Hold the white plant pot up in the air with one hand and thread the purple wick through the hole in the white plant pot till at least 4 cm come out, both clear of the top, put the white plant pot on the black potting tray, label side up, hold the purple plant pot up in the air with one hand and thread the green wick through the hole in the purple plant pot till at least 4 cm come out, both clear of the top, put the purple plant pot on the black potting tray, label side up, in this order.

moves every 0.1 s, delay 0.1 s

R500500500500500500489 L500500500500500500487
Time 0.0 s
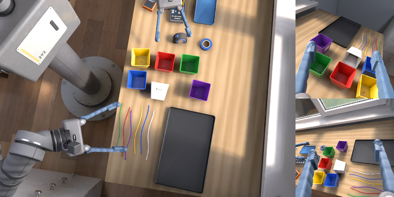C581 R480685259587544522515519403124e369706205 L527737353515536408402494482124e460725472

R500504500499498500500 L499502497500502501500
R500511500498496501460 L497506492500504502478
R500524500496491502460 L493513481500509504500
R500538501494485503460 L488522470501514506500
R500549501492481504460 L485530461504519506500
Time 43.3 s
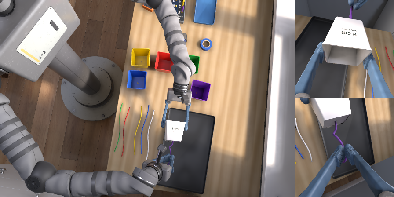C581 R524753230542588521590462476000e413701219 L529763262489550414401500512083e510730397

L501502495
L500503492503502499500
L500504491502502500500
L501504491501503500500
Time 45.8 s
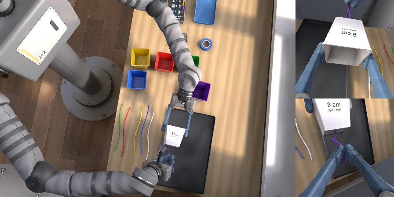C581 R524753230542588521590462476000e413701219 L529766256479548415403500524083e509731388

L500501511492495502500
L501501512492494502500
L501501512492495502500
L501502512492497502500
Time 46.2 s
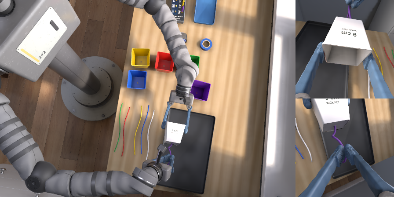C581 R524753230542588521590462476000e413701219 L529766259482541411402500519083e507736394

L502502511492498501500
L502503511493499501500
L502502508494499501500
L501501506
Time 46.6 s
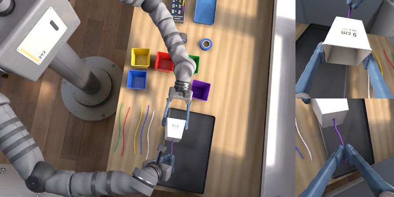C581 R524753230542588521590462476000e413701219 L529767263484533407401500517083e503741399

L500501503
hold
hold
L500500499
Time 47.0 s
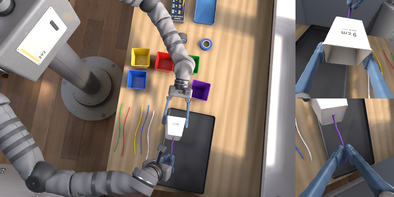C581 R524753230542588521590462476000e413702219 L530767264485530406401500516083e502743400

L499499497
L499498494
L498498492
L498498491
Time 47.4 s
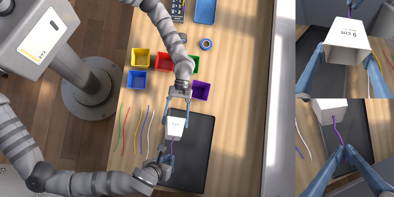C581 R524753230542588521590462476000e413701219 L529767264485530406401500516083e502743399

L498498491
L498497491
L498497491
L498498492
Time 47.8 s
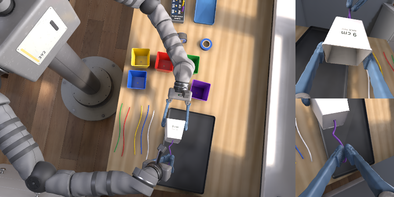C581 R524753230542588521590462476000e413701219 L529766261485530406401500516083e502742397

L499499493
hold
L500499498
hold
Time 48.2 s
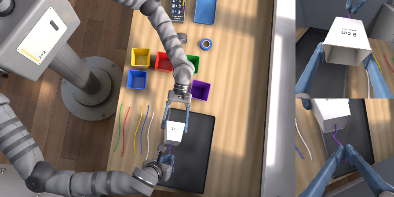C581 R524753230542588521590462476000e413701219 L529766259485530406401500516083e502742395

hold
L500500500
hold
hold
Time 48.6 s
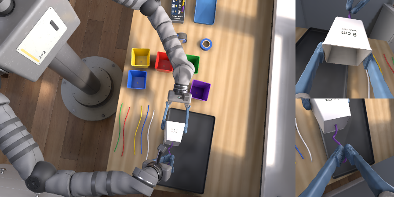C581 R524753230542588521590462476000e413701219 L528766258485530406401500516083e502742395

L500501503
L501501506
L502502511
L503503514
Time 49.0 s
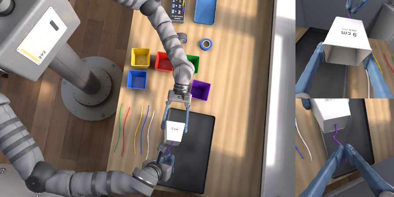C581 R524753230542588521590462476000e413701219 L529766259485530406401500516083e502742395

L503504514
L502504512
L501503509
L501502508
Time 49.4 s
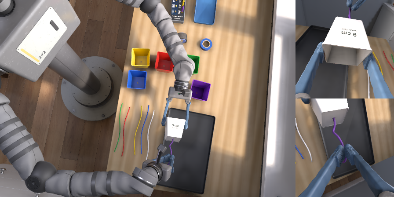C581 R524753230542588521590462476000e413701219 L529767263485530406401500516083e502742399

L501502507
L502502507
L501502506
L501501506
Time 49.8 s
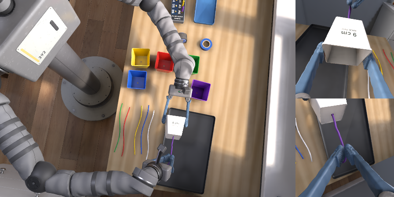C581 R524753230542588521590462476000e413701219 L530768265485530406401500516083e501743401

hold
hold
hold
hold
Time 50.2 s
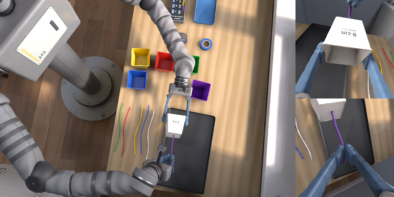C581 R524753230542588521590462476000e413701219 L530768267485530406401500516083e501743402

hold
hold
L501501502
L501502505
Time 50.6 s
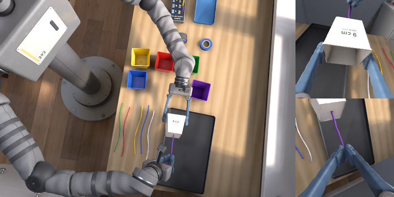C581 R524753230542588521590462476000e413701219 L530768267485530406401500516083e501743402

L501503508
L501503510
L501503511
L501503512
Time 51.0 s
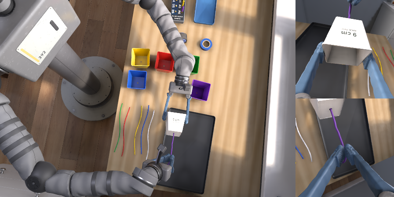C581 R524753230542588521590462476000e413701219 L530769269485530406401500516083e501743404

L501504513
L502504514
L503503517
L503503519
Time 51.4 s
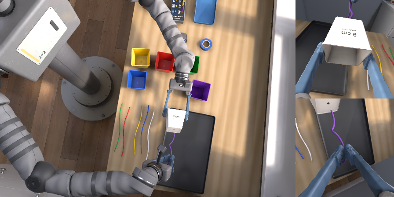C581 R524753230542588521590462476000e413701219 L531770273485530406401500516083e500743407

L502502518
L501502514
hold
L501500504
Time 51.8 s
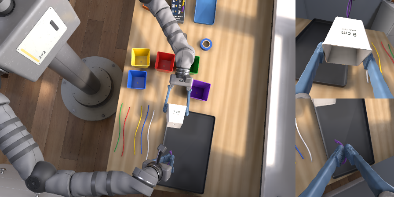C581 R524753230542588521590462476000e413701219 L531771278485530406401500516083e499743411

hold
hold
hold
hold
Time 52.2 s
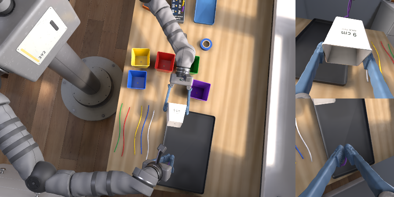C581 R524753230542588521590462476000e413701219 L532771279485530406401500516083e499743412

hold
hold
hold
hold
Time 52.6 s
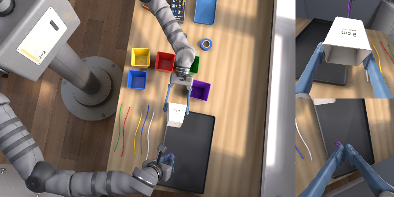C581 R524753230542588521590462476000e413701219 L532771279485530406401500516083e499743412

hold
hold
hold
hold
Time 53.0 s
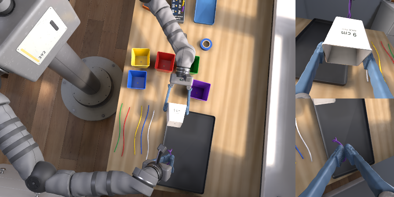C581 R524753230542588521590462476000e413701219 L532771279485530406401500516083e499743412

hold
hold
hold
hold
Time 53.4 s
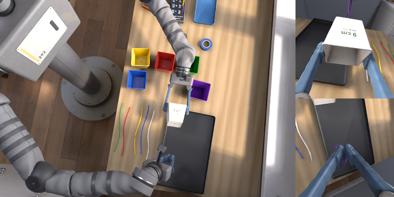C581 R524753230542588521590462476000e413701219 L532771279485530406401500516083e499743412

hold
hold
hold
hold
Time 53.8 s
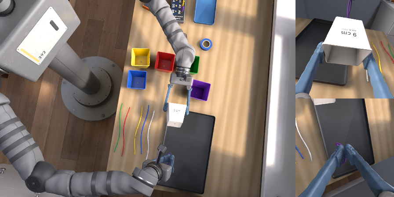C581 R524753230542588521590462476000e413701219 L532771279485530406401500516083e499743412

L500500500500497500500
L500500501500494500500
L501500502500487500500
L502499503500482500500
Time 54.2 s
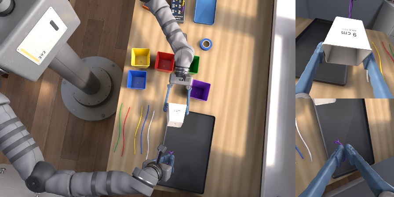C581 R524753230542588521590462476000e413701219 L532771279488531406401500513083e499743413

L503498504500480499500
L501497504500480500500e498494519
L500495503499483500500e495500514
L499495502498486500500e489510508
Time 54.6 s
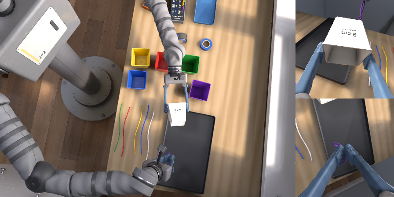C581 R524753230542588521590462476000e413701219 L533771280508532405400501492083e498742419

L500495501498490500500e486514503
Le489511501
hold
L501500501500498500500
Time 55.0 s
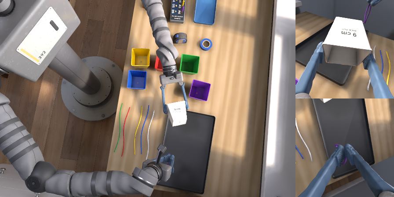C581 R524753230542588521590462476000e413701219 L532769280517530406402500482083e495745421

hold
hold
hold
hold
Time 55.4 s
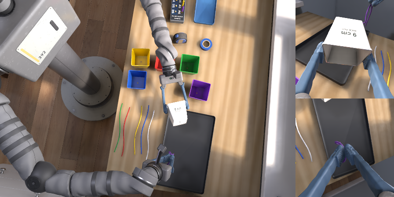C581 R524753230542588521590462476000e413701219 L533769281519530406402500481083e494746421

hold
hold
hold
hold
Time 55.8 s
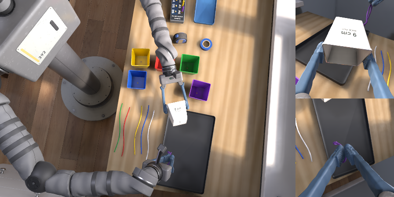C581 R524753230542588521590462476000e413701219 L533769281519530406402500481083e494746421

hold
hold
hold
hold
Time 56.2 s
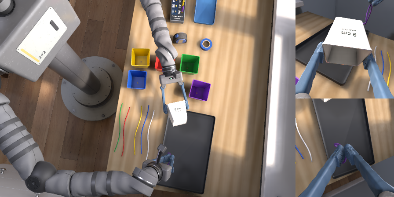C581 R524753230542588521590462476000e413701219 L533769281519530406402500481083e494746421

hold
hold
hold
hold
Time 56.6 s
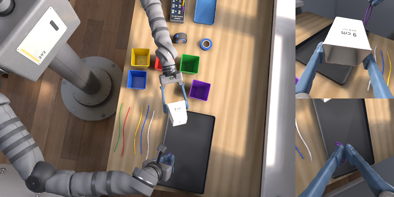C581 R524753230542588521590462476000e413701219 L533769281519530406402500481083e494746421

hold
hold
hold
hold
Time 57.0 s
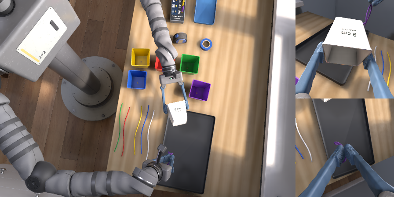C581 R524753230542588521590462476000e413701219 L533769281519530406402500481083e494746421

hold
hold
hold
hold
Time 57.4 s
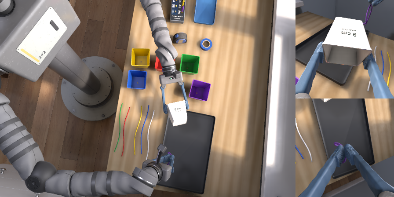C581 R524753230542588521590462476000e413701219 L533769281519530406402500481083e494746421

hold
hold
hold
hold
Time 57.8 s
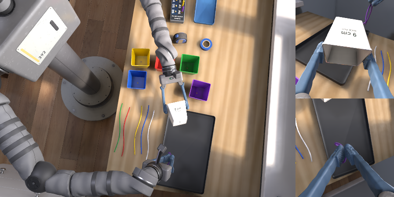C581 R524753230542588521590462476000e413701219 L533769281519530406402500481083e494746421

hold
hold
hold
hold
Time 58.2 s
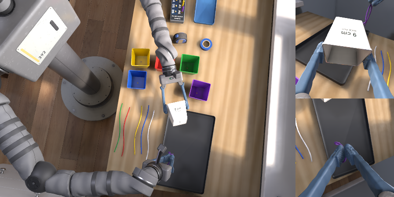C581 R524753230542588521590462476000e413701219 L533769281519530406402500481083e494746421

hold
hold
hold
hold
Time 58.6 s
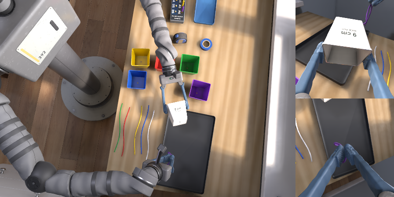C581 R524753230542588521590462476000e413701219 L533769281519530406402500481083e494746421

hold
hold
R501504497
R503509494500499499500 L500499501500501500500
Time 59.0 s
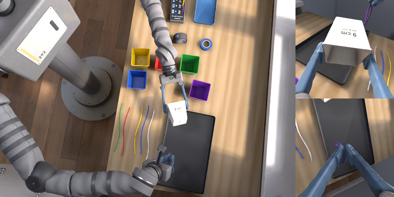C581 R524753230542588521590462476000e413701219 L533769281519530406402500481083e494746421

R507518489501498498500 L500497503
R511526484502497496500 L500496505499502500500
R513533479503496496500 L499494507498503500500
R514538477503495495500 L499492509497504500500
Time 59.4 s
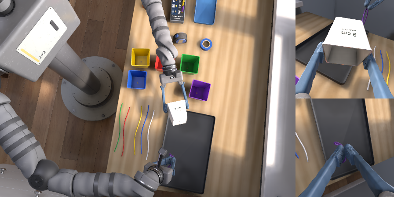C581 R526759227544587523589461478000e414703220 L532769282517530406402500482083e494745422

R513539481503495495500 L498489510497505500500
R510540488502496495500 L499489513497505500500e518469516
R506538499502496496500 L500487515496505500500e515471517
R501536508502497497500 L501487517496505500500
